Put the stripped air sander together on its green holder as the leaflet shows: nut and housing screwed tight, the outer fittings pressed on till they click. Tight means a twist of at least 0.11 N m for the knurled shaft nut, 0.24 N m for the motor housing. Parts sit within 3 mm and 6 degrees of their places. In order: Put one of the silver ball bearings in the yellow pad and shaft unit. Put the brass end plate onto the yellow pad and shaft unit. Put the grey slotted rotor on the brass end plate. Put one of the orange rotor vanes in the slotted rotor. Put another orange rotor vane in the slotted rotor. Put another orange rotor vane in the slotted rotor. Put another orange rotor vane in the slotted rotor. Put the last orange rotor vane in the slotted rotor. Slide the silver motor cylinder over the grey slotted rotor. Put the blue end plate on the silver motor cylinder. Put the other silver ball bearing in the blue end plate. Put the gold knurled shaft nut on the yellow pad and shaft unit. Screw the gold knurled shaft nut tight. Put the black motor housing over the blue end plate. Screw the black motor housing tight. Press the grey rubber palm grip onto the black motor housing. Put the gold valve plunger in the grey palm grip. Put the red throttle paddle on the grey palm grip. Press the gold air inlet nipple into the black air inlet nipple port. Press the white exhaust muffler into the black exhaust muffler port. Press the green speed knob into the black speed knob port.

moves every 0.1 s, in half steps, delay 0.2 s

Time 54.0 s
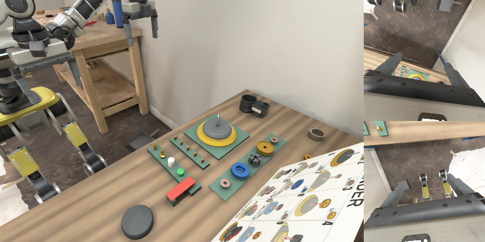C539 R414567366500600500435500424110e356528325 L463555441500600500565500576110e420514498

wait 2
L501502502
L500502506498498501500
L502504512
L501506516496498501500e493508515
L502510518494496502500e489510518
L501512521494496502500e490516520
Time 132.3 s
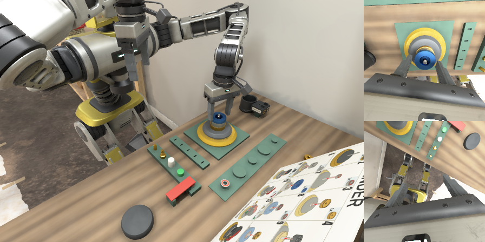C539 R471556376500600500484500401092e441519313 L532601386500600499410500457061e551537454

L498520401500486500500e482504405
L497530399500486500476
L497532399500486500500
L494534398498488501500
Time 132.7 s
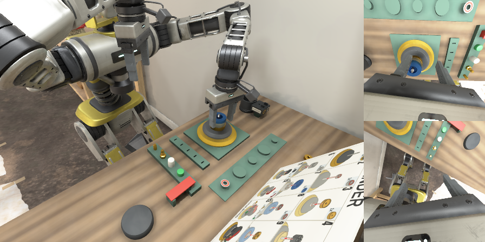C539 R471557376500600500484500401092e441519313 L531602368500600500414500449061e547537434

L496532398497488499500
L498532401497486499500
L497530406499486498500
L497526418500490500500e438528424
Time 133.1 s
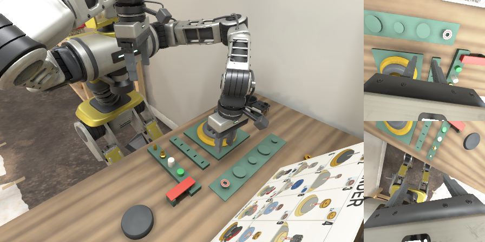C539 R471556376500600500484500401092e441519313 L531608349500600501419500442037e541542419

L498518439498492501500
L500512464
L501506485
L501502496499500498500
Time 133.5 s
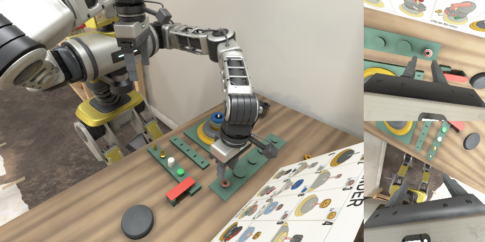C539 R471556376500600500484500401092e441519313 L530613332499600501424500435037e529549403

hold
hold
L502518499
L502536499
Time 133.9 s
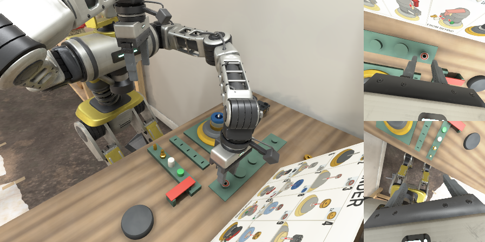C539 R471556376500600500484500401092e441519313 L530614330500600500424500435037e527550401

L500542500
L500532500
L500520500
hold
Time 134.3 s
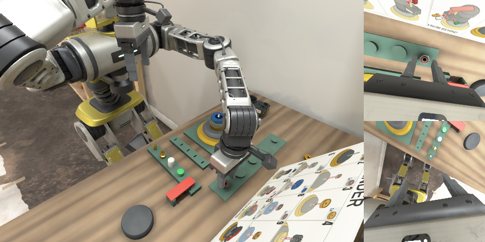C539 R471556376500600500484500401092e441519313 L530620330500600500424500435037e527553401

hold
L500500500500500500486
hold
hold
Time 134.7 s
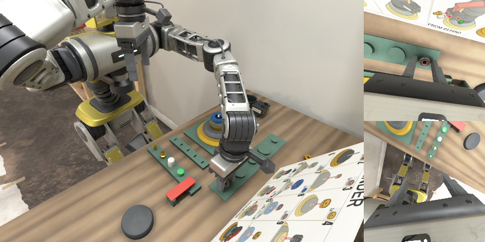C539 R471556376500600500484500401092e441519313 L530623330500600500424500435037e527555401

hold
L500496500
L501478508
L501456521
L502448550e549454549
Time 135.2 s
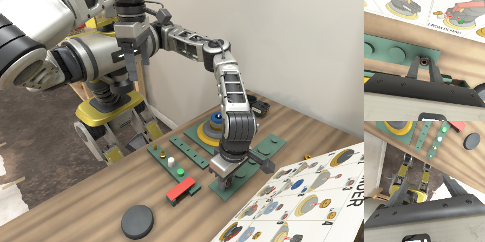C539 R471556376500600500484500401092e441519313 L530622330500600500424500435025e528554402

L503452577e562446574
L504454592e562450587
L503454594e553460585
L503454594e543460587
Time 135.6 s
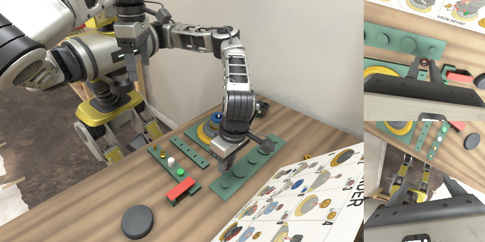C539 R471557376500600500484500401092e441519313 L530613340500600500424500435025e536546411

L503456594
L502458597
L502462597
L504478596
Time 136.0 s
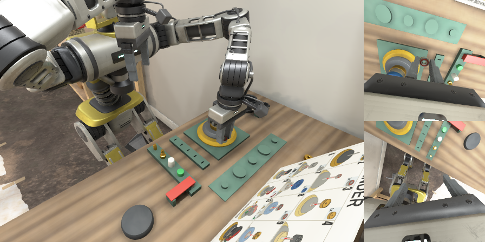C539 R471557376500600500484500401092e440519313 L531602362500600500424500435025e547536435

L504492590e514492584
L503502571e508496567
L502506548e505502545
L500506525e502502523
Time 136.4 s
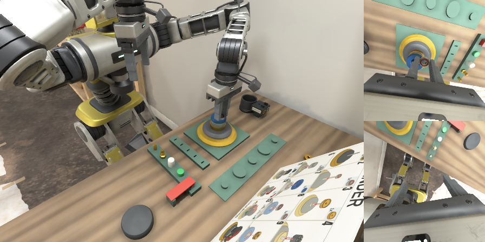C539 R471556376500600500484500401092e441519313 L531598382500600500424500435025e550534452

hold
hold
hold
L502510499
